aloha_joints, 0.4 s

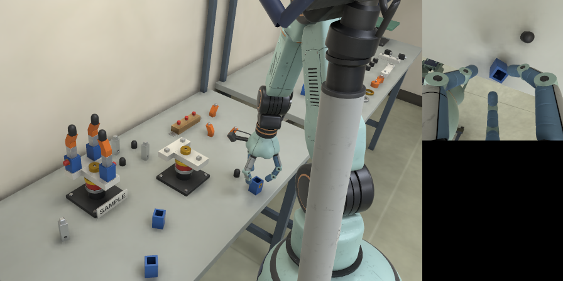R joints 38 12 141 16 21 43, 215 -188 875, 0 0 -100, -11 -99 0, 53, tips 0 -35 146, 30 17 147, -30 17 146. Torso joints 253. Base. Camera -135 672 1609, 43 -70 -57, -81 -58 11
[0.669, 0.207, 2.466, 0.285, 0.362, 0.753, 0.37, 0.000, -0.035, 0.146, 0.030, 0.017, 0.147, -0.030, 0.017, 0.146, 0.253, 0.000, 0.000, 0.000]

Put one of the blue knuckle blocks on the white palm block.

[0.669, 0.239, 2.469, 0.296, 0.326, 0.738, 0.37, 0.000, -0.035, 0.146, 0.030, 0.017, 0.147, -0.030, 0.018, 0.146, 0.253, 0.000, 0.000, 0.000]
